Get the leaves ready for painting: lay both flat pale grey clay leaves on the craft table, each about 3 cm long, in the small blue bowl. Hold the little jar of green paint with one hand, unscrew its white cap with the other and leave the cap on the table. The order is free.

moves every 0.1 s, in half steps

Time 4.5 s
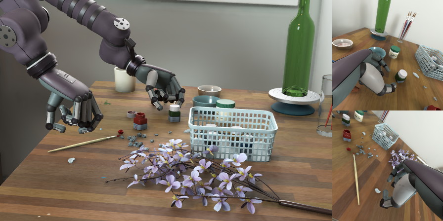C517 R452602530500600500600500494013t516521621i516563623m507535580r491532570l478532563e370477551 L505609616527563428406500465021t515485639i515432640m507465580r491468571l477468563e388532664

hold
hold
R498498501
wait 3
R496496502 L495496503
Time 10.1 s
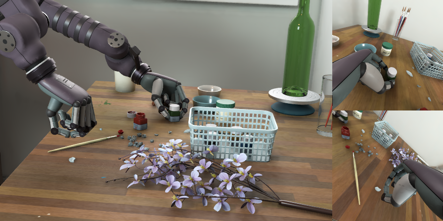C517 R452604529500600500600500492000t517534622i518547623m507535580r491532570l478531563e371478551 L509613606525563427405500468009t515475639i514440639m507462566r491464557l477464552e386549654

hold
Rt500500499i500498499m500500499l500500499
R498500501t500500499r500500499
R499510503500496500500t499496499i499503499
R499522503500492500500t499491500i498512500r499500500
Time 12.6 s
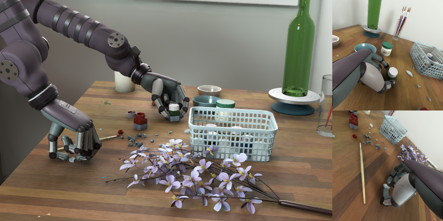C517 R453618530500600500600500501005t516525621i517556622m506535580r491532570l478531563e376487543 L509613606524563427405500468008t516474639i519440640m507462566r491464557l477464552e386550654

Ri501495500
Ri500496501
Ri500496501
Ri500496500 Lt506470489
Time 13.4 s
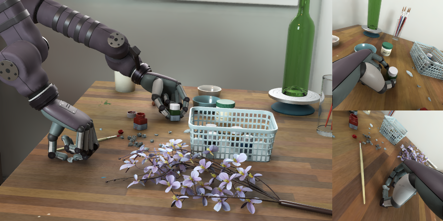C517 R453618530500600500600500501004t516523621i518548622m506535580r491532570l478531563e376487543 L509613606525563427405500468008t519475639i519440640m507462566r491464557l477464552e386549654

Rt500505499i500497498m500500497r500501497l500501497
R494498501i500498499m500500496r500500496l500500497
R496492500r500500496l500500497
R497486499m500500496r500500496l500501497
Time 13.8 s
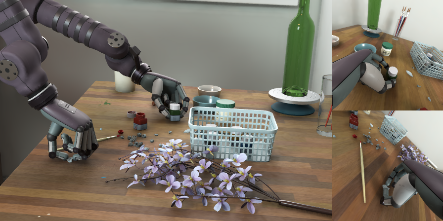C517 R452618530500600500600500501001t516526621i517549623m506535576r491532566l478532559e376487543 L509613606524563427405500468008t519475639i519440640m507462566r491464557l477464552e385549654

R498480501i501496498m500500496r500501496l500501497
R498476501t500502500i501494498m500500496l500501497
R496474502t500503500i500497499m500500496r500501497l500501497
R498470501t500500501i499501502m500500499r499500500l499500500
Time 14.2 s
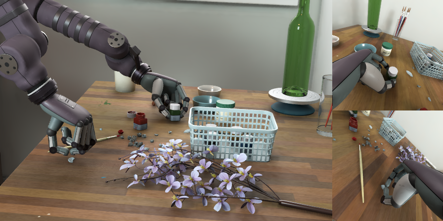C517 R452615530500600500600500501000t516529621i518544621m507535571r491534562l478533555e374485544 L509613606524563427405500468008t519475639i519440640m507462566r491464557l477464552e386549654

R499464503t501504501m500500509r500499508l500498507
R499452503t501504501
R499454503t501505500
Rt500505500i500499500
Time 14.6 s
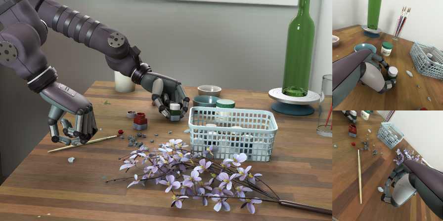C517 R452608530500600500600500501000t517533622i517547623m507534580r491532570l478531563e371482545 L509613606525563427405500468008t519475639i519440640m507462566r491464557l477464552e386549654

R498484501t500505500
hold
Rt500500499
R498502501t500498499i500499499
R496510500499504498500t500494500i500505499
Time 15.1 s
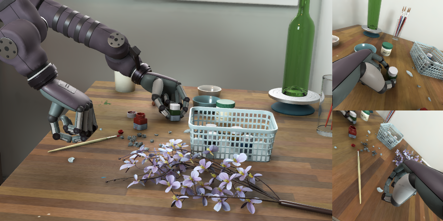C517 R452607530500600500600500501000t517534622i517547624m507535580r491532570l478531563e371481546 L509613606524563427405500468008t519475639i519440640m507462566r491464557l477464552e386549654

R496518500500506496500t499490501i499513499m499500500
R496524500499508494500t499489500i499515500
R496526500499508494500t499491500i499511500
R496526500499508494500t499496499i499504500
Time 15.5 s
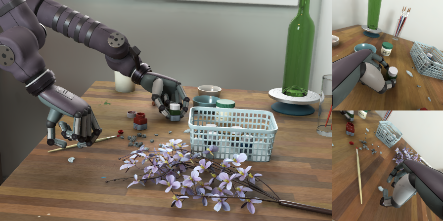C517 R452611530502600500600498497011t516523622i516562623m506535580r491532570l478531563e373482546 L509613606525563427405500468008t519475639i519440640m507462566r491464557l477464552e386549654

R496526500500508496500m501500500
R496526500
R498526501
R498524501
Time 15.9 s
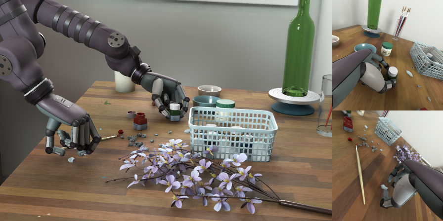C517 R452616530504600500600496494012t515521622i516563623m507535580r491532570l478531563e375485546 L509613606525563427405500468008t519475639i519440640m507462566r491464557l477464552e386549654

R498520501
R496514502
R498508501
R498504501
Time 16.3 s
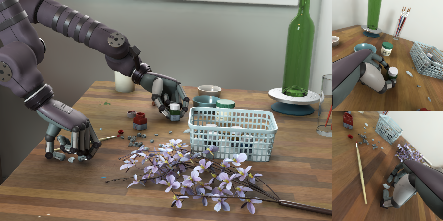C517 R452618530504600500600496494012t515522621i516563623m507535580r491532570l478531563e377486545 L509613606525563427405500468008t519475639i519440640m507462566r491464557l477464552e386549654

Rt501499501
Rt501504501i500495500
hold
Ri501495500
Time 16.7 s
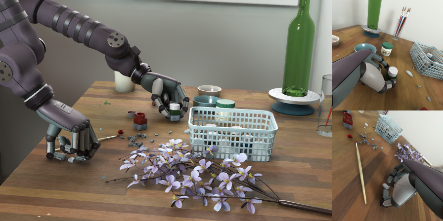C517 R452618530504600499600496493008t516524621i516559623m507535580r491532570l478531563e377487545 L509613606525563427405500468008t519475639i519440640m507462566r491464557l477464552e385550654

Ri500495500
Rt500502501i500495500
Rt500503501i500495500
Rt501504500i501495500
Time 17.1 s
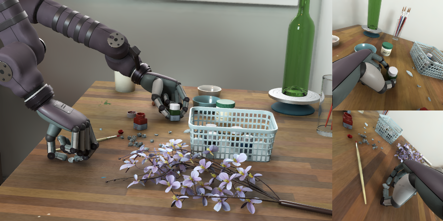C517 R452618530504600499600496493003t516526621i517554623m507534580r491532570l478531563e377487545 L509613606525563427405500468008t519475639i519440640m507462566r491464557l477464552e385550654

Ri501495500
Rt501504500i501495500
Rt500499501i499500500
Rt500502500i500498499m500501499r500500498l500501499
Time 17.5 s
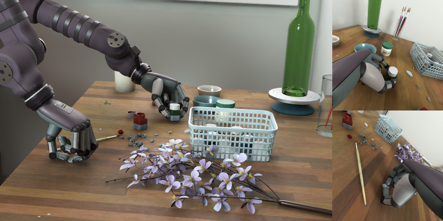C517 R452618530504600499600496494000t516528621i517551623m507534580r491532570l478531563e377487545 L509613606525563427405500468008t519475639i519440640m507462566r491464557l477464552e386549654

Rt500503499i500497498m500500496r500500496l500500497
Ri501496498
Rm500500496r500500496l500500497
Rm500500496r500501496l500501497
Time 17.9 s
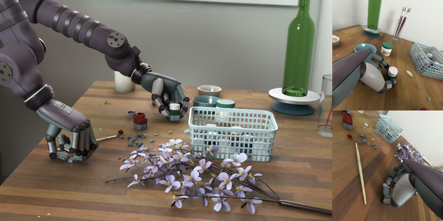C517 R452618530504600499600496494000t517529621i517552623m507535575r491533565l478532559e377487545 L509613606525563427405500468008t519475639i519440640m507462566r491464557l477464552e386549654

hold
Rm500500496r500501497l500501497
Rm500500496r500501497l500501497
hold
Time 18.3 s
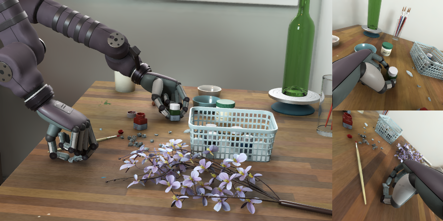C517 R452618530505600499600495493000t517529621i517552623m507535570r491534561l478533555e377487545 L509613606525563427405500468008t519475639i519440640m507462566r491464557l477464552e386549654

Rm500501498r500501498l500501498
R496500502
R496498502
R496496502
R497494504
R497490504
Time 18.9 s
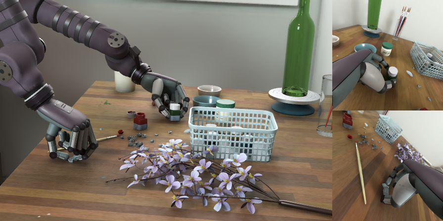C517 R452618530504600500600496494000t517529621i517552623m507536568r491535560l478534554e377486545 L509613606525563427405500468008t519475639i519440640m507462566r491464557l477464552e386549654

R497488504
R496484502t499501499m500501499r500501500l499501500
R498484501t500502500i500497500
R498486501t501503501i500499502m499499510r500497509l500498508
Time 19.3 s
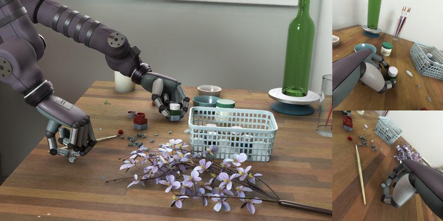C517 R452616530504600500600496494000t516531620i518547621m507537568r491536560l477535554e376485546 L509613606524563427405500468008t519475639i519440640m507462566r491464557l477464552e386549654

R498492501t501504501i500499502m499498512r500497511l501497509
Rt501504501
Rt500504500i500499500
Rt500504500
Rt500499499
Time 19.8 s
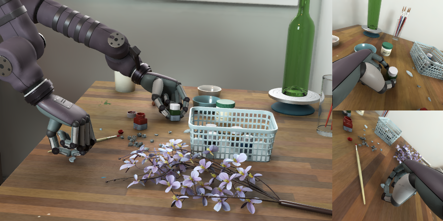C517 R452615530504600500600496494000t517535622i518547623m506534579r491533570l478532563e375485546 L509613606525563427405500468008t519475639i519440640m507462566r491464557l477464552e386549654

Rt500501499i500497498m500501499r500500498l500500499
Rt500499499i500499498
Rt499495501i499505499r500500499
Rt499491501i498512500m500500502r500500501l500500501
Rt499490501i498513501
Rt500493500
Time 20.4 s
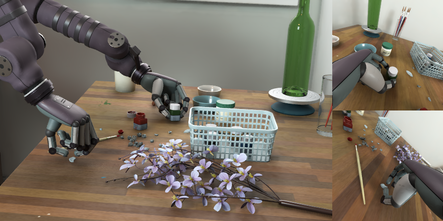C517 R452615530504600500600496494005t516526622i516557623m507535580r491533570l478532563e375485546 L509613606525563427405500468008t519475639i519440640m507462566r491464557l477464552e386549654

Rt500497499
hold
hold
R497502504500492500500
R499510507500482500500
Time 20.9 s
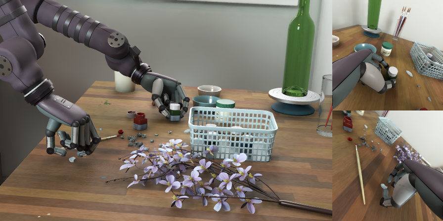C517 R452615530504600500600496494009t516524621i516561623m507535580r491533570l478532563e375485546 L509613606525563427405500468008t519475639i519440640m507462566r491464557l477464552e386549654

R500518509500476500500
R501522506500480500500
R500518504
hold
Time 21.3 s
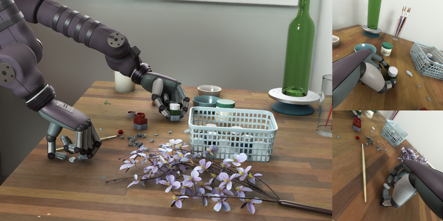C517 R452618531504600500600496505009t516524621i516561623m507535580r491533570l478532563e374488540 L509613606525563427405500468008t519475639i519440640m507462566r491464557l477464552e386549654

R497508504
Rt499500501 Li500530485
Rt499500502
hold
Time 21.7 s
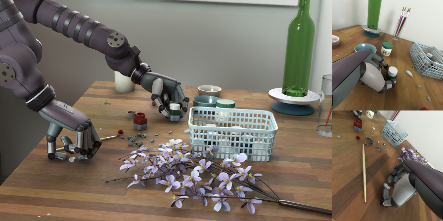C517 R452618531504600500600496506009t516524620i516560622m507535580r491533570l478532563e374488540 L509613606525563427405500468008t520475639i517440640m507462566r491464557l477464552e385550654

Rt500504502i500496501
Rt501504501
Ri501495500
Ri501495500 Lt500471490i503529486
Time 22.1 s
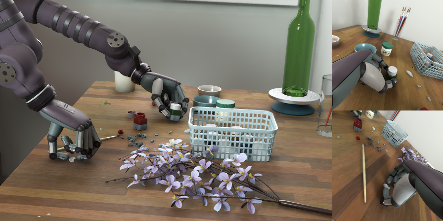C517 R453618531504600500600496506005t516526621i516558623m507535580r491533570l478532563e374488540 L509613606525563427405500468008t521474639i516440640m507462566r491464557l477464552e385550654

Rt500502501i500495500
Rt500502501i500495501
Rt500497501i500496501 Lt498471490
Ri501495501
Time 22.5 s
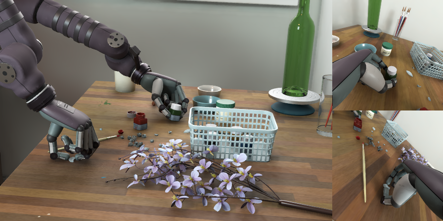C517 R453618531504600500600496506001t516527621i517552623m507535580r491533570l478532563e374488540 L509613606525563427405500468008t522474639i513440640m507462566r491464557l477464552e385550654

Ri501495501
Ri500495501
R492508502500500500500t500500501i499500500 Lt497471490
Rt500503500i500499499m500500497r500500498l500501498
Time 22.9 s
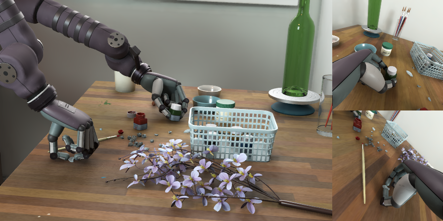C517 R453618531505600500600495506002t516525621i517549623m507535580r491533570l478532563e374488540 L509613606525563427405500468008t521474639i514440640m507462566r491464557l477464552e386549654

Rm500500496r500500496l500500497 Lt496471490
Ri500497499m500500496l500500497
Rm500500496r500500496l500500497
hold
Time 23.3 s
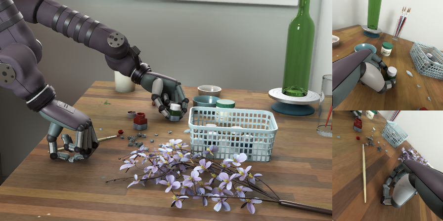C517 R453618531505600500600495506001t516527621i517551622m507535575r491533566l478532559e374488540 L509613606525563427405500468008t518474639i514440640m507462566r491464557l477464552e385549654

Rm500500496r500501497l500501497
hold
Rm500501497r500501498l500501498 Lt498471490i506530486
R495506503
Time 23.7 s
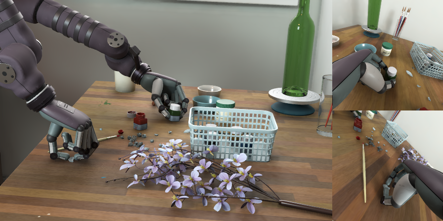C517 R453618531505600500600495506001t516527621i517551622m507535571r491534563l478533556e374488540 L509613606525563427405500468008t517474639i513440640m507462566r491464557l477464552e385549654

R496502502
R496498502
R496494502
R496490502
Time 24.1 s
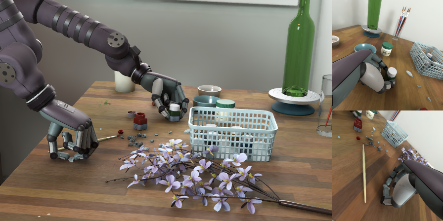C517 R453618531504600500600496506001t516527621i517550623m507536570r491534562l478533556e374488540 L509613606525563427405500468008t515475639i513440640m507462566r491464557l477464552e386549654

R496486502r500501499l499501499
R498482501i501496498
R498482501
R498486501
